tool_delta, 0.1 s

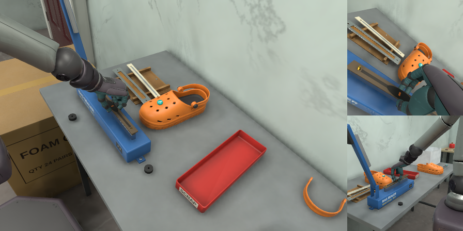R -135 570 606, 2 100 2, 80 -3 60, 17, tips 15 29 124, 24 61 126, 6 61 125, -10 41 58, -20 38 56. Camera 1468, 7 70 71, 100 -9 0

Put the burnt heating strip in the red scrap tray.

R499500491500500500485t502521493i498488496m500492497r500500499l501500500
